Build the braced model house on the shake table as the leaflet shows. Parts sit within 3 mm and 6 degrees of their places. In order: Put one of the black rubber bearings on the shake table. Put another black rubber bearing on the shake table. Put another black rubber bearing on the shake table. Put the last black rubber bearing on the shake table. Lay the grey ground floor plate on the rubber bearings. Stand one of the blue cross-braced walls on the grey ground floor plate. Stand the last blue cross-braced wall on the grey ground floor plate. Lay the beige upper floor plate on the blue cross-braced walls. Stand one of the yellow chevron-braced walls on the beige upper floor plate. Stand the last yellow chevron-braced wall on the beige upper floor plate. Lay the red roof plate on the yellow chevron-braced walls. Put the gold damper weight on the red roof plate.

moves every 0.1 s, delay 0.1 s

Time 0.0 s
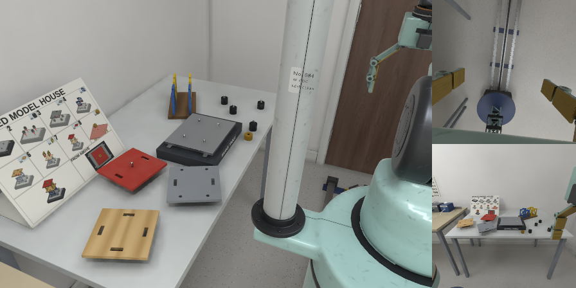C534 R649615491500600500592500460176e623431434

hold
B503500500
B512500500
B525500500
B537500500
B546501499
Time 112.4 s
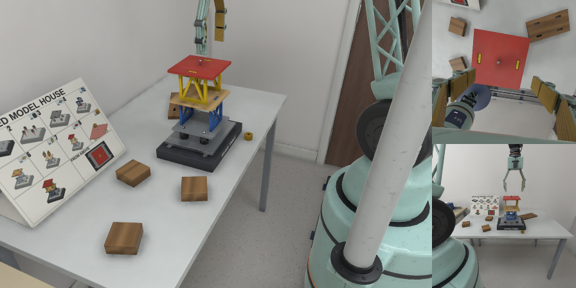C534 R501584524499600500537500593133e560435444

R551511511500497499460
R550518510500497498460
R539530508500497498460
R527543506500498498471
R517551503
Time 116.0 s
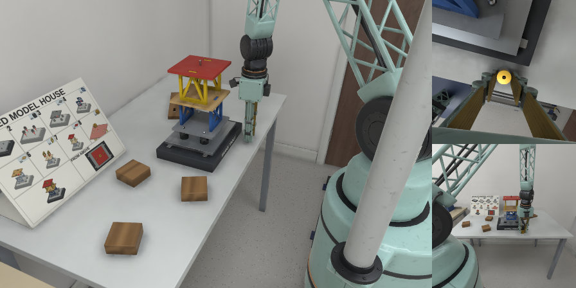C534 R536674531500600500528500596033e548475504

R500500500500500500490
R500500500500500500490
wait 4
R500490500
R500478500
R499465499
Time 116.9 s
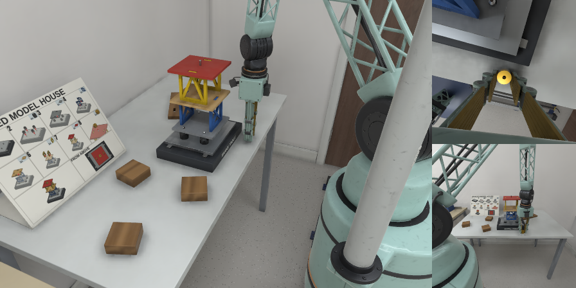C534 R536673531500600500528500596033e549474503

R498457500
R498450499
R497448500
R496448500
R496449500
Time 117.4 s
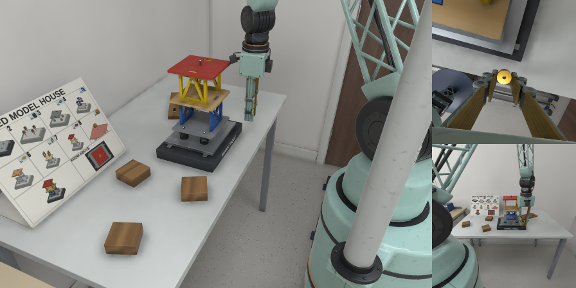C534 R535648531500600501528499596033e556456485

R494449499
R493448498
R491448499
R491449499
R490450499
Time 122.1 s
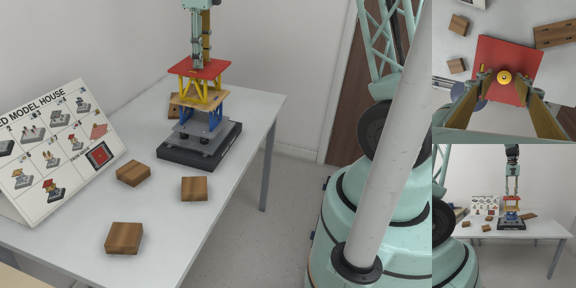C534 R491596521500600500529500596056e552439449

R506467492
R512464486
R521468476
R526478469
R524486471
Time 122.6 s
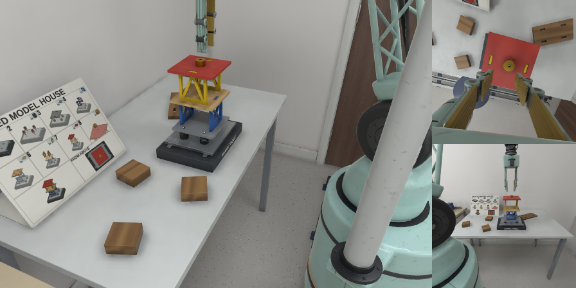C534 R496580515499600501529499596056e562433437

R519490477
R512495486
R507498492
hold
R501500499
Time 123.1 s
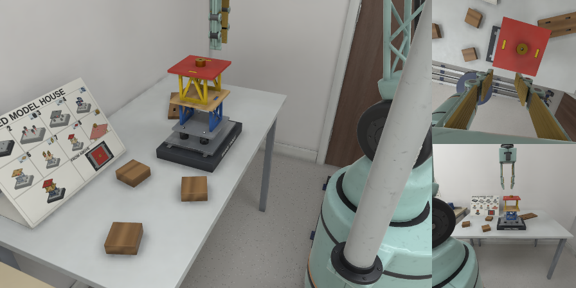C534 R505575504499600501529499596056e571428426

hold
hold
hold
hold
hold
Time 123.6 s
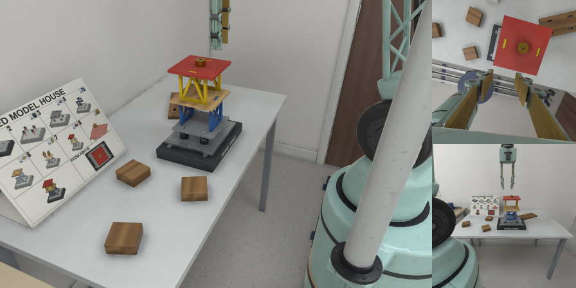C534 R505575504500600500529500596056e571429427

hold
hold
hold
hold
hold
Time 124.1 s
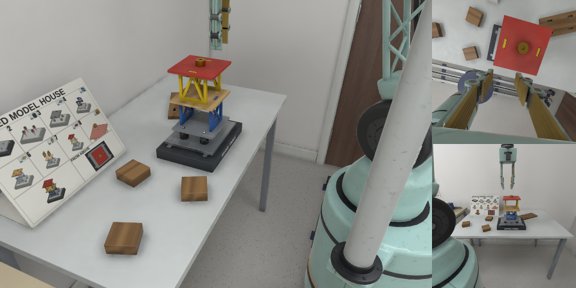C534 R505575504500600500529500596056e571429427

hold
hold
hold
hold
hold
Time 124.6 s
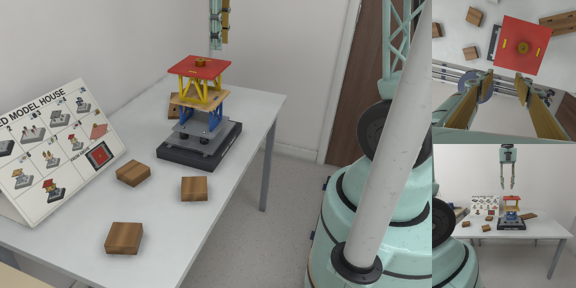C534 R505575504500600500529500596056e571429427

done
